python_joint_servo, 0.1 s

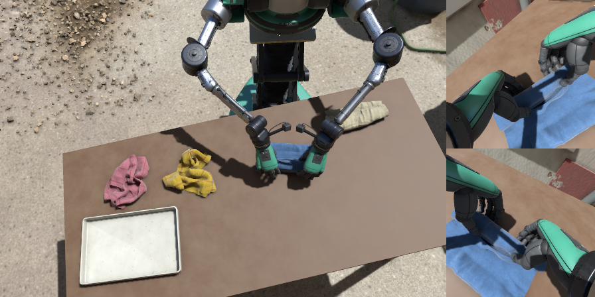R joints 90 31 -98 78 72 -46 54, 622 -57 832, -14 25 -96, 99 11 -12, 28, tips 17 23 124, 21 68 126, 4 64 125, -13 57 122, -28 59 109. L joints 96 26 -108 71 87 -39 41, 630 42 830, -18 -23 -96, -96 23 12, 35, tips 17 -17 125, 22 -69 126, 3 -67 126, -12 -64 122, -27 -63 110. Torso joints 229. Base. Camera 1152 -166 2154, -42 -7 -91, 0 100 -7
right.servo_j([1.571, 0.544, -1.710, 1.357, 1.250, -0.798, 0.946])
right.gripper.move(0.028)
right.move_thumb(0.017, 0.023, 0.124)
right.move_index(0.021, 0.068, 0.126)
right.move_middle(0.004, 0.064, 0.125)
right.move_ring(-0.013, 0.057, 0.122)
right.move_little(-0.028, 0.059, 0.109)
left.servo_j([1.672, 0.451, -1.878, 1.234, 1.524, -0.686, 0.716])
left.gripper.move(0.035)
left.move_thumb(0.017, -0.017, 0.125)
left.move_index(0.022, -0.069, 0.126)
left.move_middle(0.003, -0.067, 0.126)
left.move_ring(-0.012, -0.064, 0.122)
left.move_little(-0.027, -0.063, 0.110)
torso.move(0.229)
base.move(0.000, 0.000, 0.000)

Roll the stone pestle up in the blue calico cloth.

right.servo_j([1.551, 0.597, -1.742, 1.480, 0.973, -0.721, 1.151])
right.gripper.move(0.013)
right.move_thumb(0.018, 0.051, 0.116)
right.move_index(0.020, 0.048, 0.120)
right.move_middle(0.004, 0.057, 0.123)
right.move_ring(-0.013, 0.058, 0.122)
left.servo_j([1.690, 0.505, -1.942, 1.371, 1.241, -0.557, 0.967])
left.gripper.move(0.021)
left.move_thumb(0.017, -0.046, 0.118)
left.move_index(0.021, -0.055, 0.122)
left.move_middle(0.004, -0.060, 0.124)
left.move_ring(-0.012, -0.060, 0.121)
left.move_little(-0.027, -0.062, 0.110)
